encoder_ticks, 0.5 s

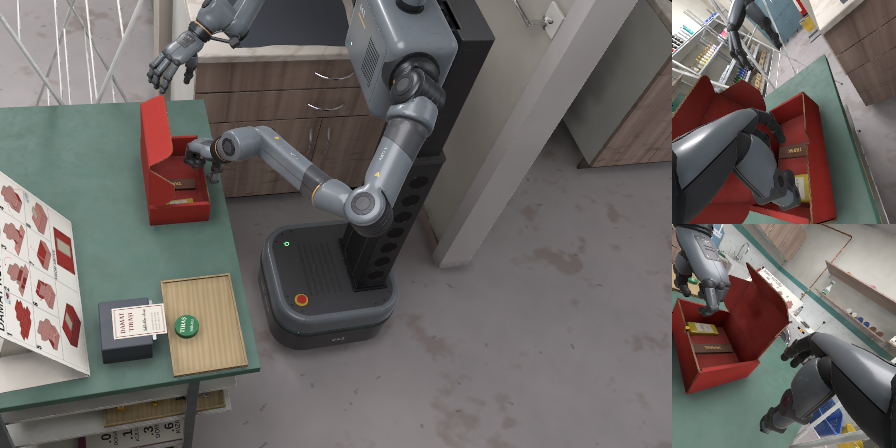R joints 28 74 -57 119 23 -22 48, 562 -165 175, 26 17 -95, 78 54 31, 84, tips 17 -3 124, 28 96 125, 6 97 125, -17 97 121. L joints 38 59 -63 117 45 -44 4, 526 94 115, 17 9 -98, -46 89 0, 25, tips 18 -18 108, 27 -75 109, 6 -43 74, -13 -40 66. Torso joints 799. Base. Camera 783 1263 1580, -31 -52 -79, -95 25 20
2371,2895,1395,3406,2310,1795,2599,84,17,-3,124,28,96,125,6,97,125,-17,97,121,2476,2721,1329,3382,2565,1552,2099,25,18,-18,108,27,-75,109,6,-43,74,-13,-40,66,799,0,0,2048

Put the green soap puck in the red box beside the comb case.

2371,2895,1395,3405,2310,1795,2599,84,17,-3,124,28,96,125,6,97,125,-17,97,121,2476,2721,1329,3381,2565,1552,2098,89,17,11,122,29,-102,125,6,-101,125,-17,-94,123,799,0,0,2048
